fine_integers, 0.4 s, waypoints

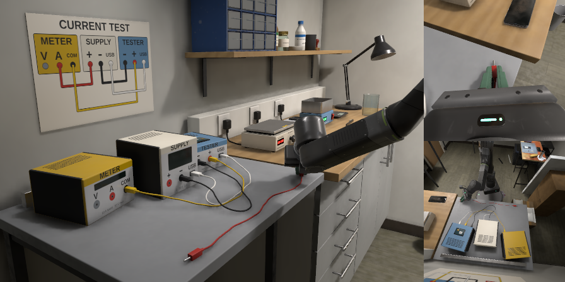R 443 -413 17, 5 -74 -68, -100 -7 0, 11. Camera 477 668 369, 21 -95 -24, -98 -22 -2
44334,-41250,1711,18027,-16737,7919,1100

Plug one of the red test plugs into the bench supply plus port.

44896,-40825,2699,18211,-16603,7975,0
